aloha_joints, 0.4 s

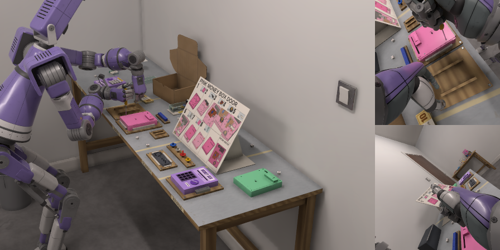R joints 46 -2 -54 99 94 101 -25, 507 -56 161, 99 -15 2, -16 -98 10, 0, tips 66 95 80, 23 44 59, 6 42 50, -12 41 47. L joints 95 19 -63 81 63 -101 -32, 530 81 68, -5 57 -82, -8 82 57, 18, tips 15 -24 124, 15 -70 125, 7 -43 74, -10 -40 66. Torso joints 375. Base. Camera -324 -2287 1122, 40 81 -44, 90 -44 0
[1.653, 0.324, -1.091, 1.407, 1.102, -1.764, -0.551, 0.18, 0.015, -0.024, 0.124, 0.015, -0.070, 0.125, 0.007, -0.043, 0.074, -0.010, -0.040, 0.066, 0.804, -0.033, -0.947, 1.734, 1.634, 1.765, -0.432, 0.00, 0.066, 0.095, 0.080, 0.023, 0.044, 0.059, 0.006, 0.042, 0.050, -0.012, 0.041, 0.047, 0.375, 0.000, 0.000, 0.000]

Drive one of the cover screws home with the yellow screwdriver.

[1.653, 0.323, -1.091, 1.409, 1.102, -1.766, -0.549, 0.19, 0.015, -0.024, 0.124, 0.015, -0.069, 0.125, 0.007, -0.043, 0.075, -0.010, -0.040, 0.066, 0.808, 0.039, -1.005, 1.826, 1.692, 1.728, -0.423, 0.00, 0.065, 0.095, 0.080, 0.023, 0.048, 0.056, 0.005, 0.047, 0.052, -0.013, 0.044, 0.047, 0.374, 0.000, 0.000, 0.000]
